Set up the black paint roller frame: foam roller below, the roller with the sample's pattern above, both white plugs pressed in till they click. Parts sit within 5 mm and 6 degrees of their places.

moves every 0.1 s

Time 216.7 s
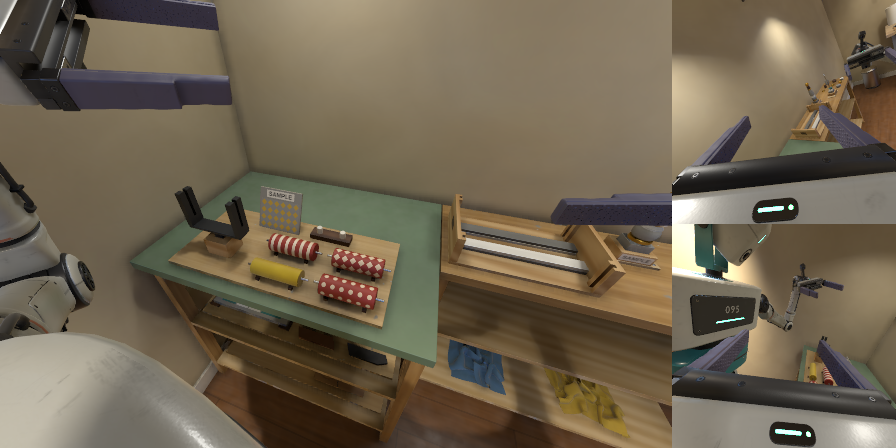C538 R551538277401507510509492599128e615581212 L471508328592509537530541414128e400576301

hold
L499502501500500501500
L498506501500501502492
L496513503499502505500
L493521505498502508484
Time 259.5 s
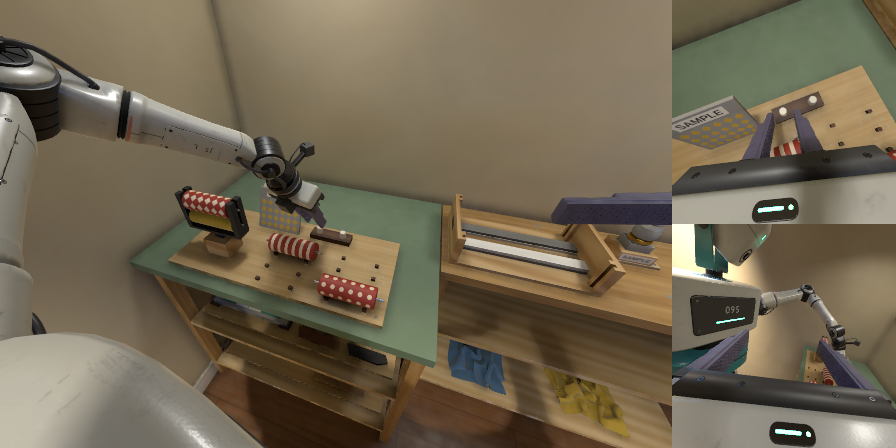C538 R551538277401507510509492599128e615581212 L488610385527587542585500447036e416516317

hold
hold
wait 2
L501505503
L502511506
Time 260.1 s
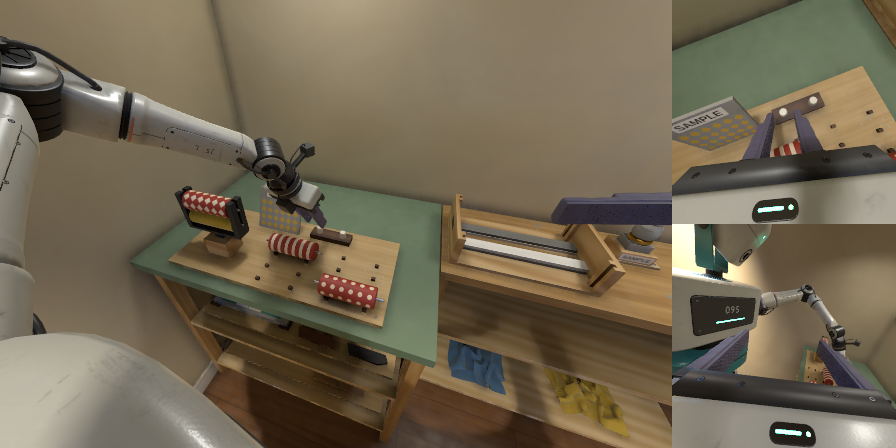C538 R551538277401507510509492599128e615581212 L488611386527586542585500447036e417516318

L504517509
L506520510
L505517508
L503511505500499500464
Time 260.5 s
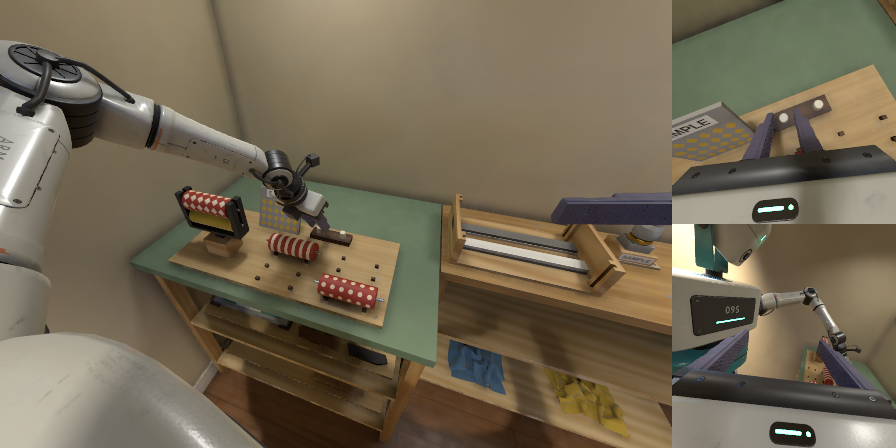C538 R551538277401507510509492599128e615581212 L490618389527587542585500447036e422519321

L502505503
L501502502
L500501501
hold
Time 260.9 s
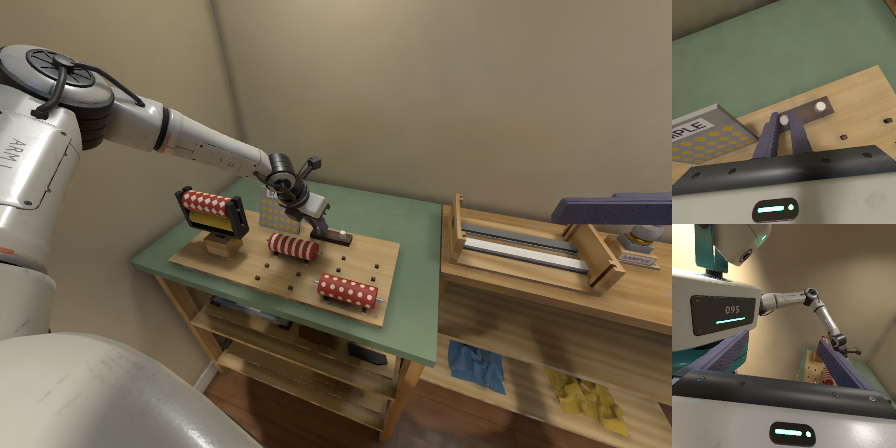C538 R551538277401507510509492599128e615581212 L491620390526587542585500448017e424520322

hold
hold
hold
L500495500
L500487500
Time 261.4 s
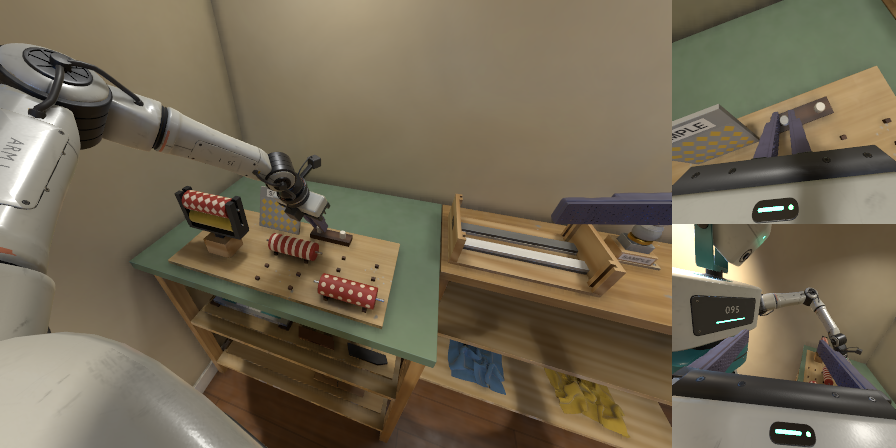C538 R551538277401507510509492599128e615581212 L491618390526587542585500448017e424519322

L500475500
L500464500
L500454499
L500449499e487487489
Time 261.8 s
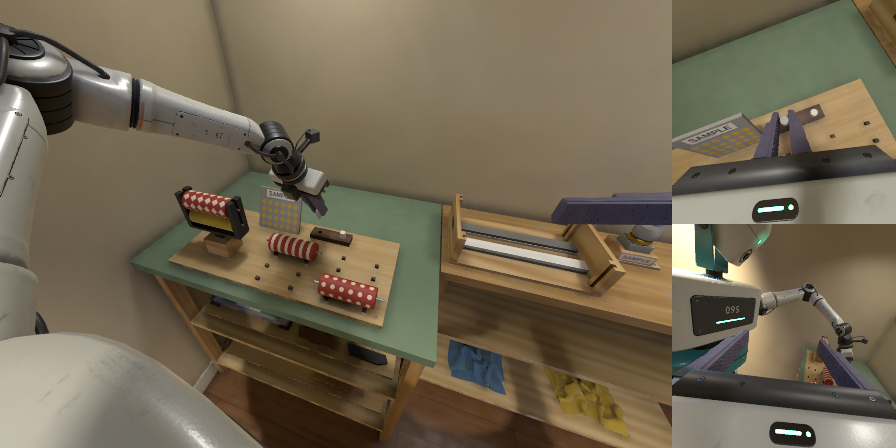C538 R551538277401507510509492599128e615581212 L491601390527586543585500447017e420514318

L499447500e489488490
L497448501500499501500e492487490
L490454500500497501500
L480462499500494500500
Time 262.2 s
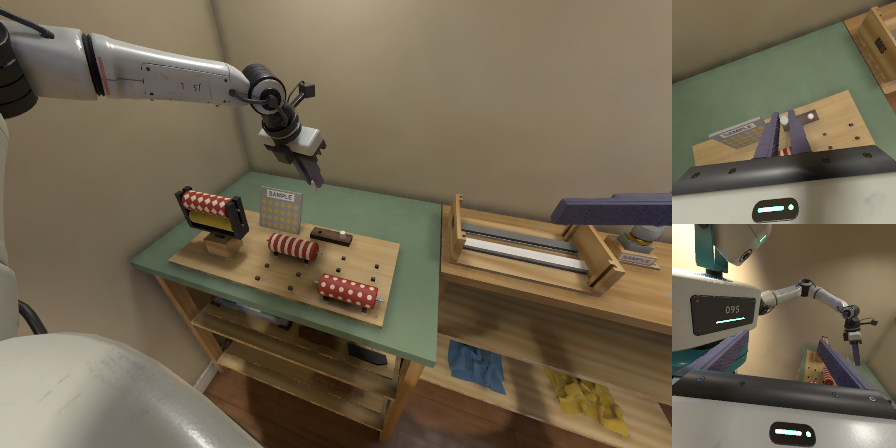C538 R551538277401507510509492599128e615581212 L487580390525587543587500450017e415509314

L466474498500490500500
L454485497500486500500
L448493497500484500500
L445496496499484500500
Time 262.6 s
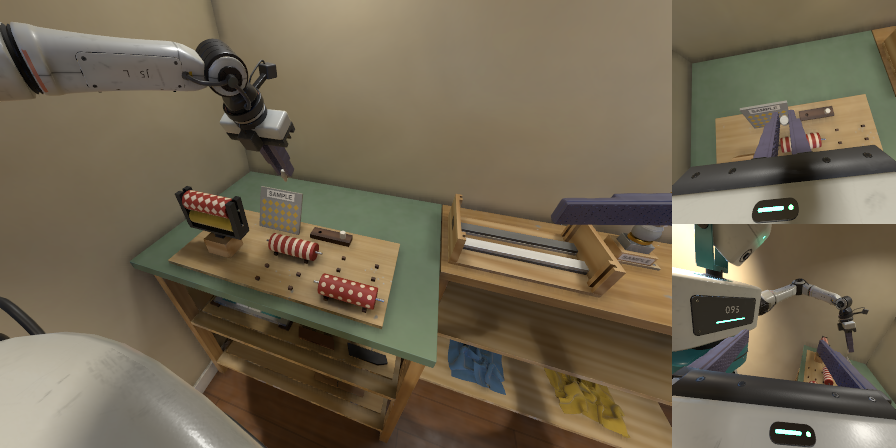C538 R551538277401507510509492599128e615581212 L468574388516586548595499469017e403510306

L443498496499483501500e469522484
L443498496500483501500e471527485
L443498497500483501500
L442498496500482501500
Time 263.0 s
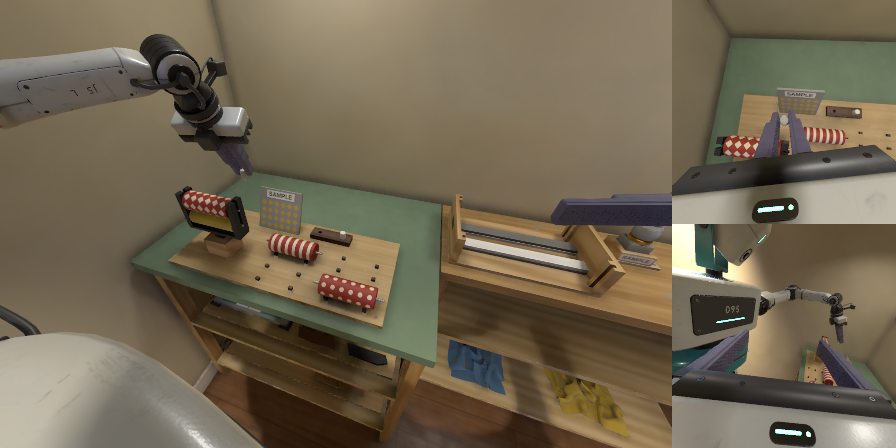C538 R551538277401507510509492599128e615581212 L446573387506586550599499490017e390521299

L442498496500482501500
L443498496500483501500
L445498496500483501500e499562502
L449500495499484501500e504550502
